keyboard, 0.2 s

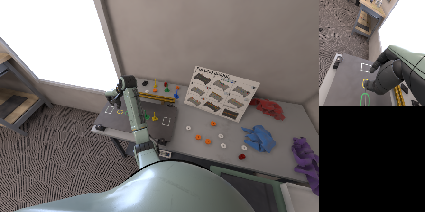R -280 658 522, -6 100 -6, -84 -2 55, 13, tips 19 33 149, 21 79 150, 8 52 89, -13 49 80. Base. Head 18 52. Camera 829, 0 79 62, 100 0 0

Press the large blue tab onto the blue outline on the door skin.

B 13 0 0.7
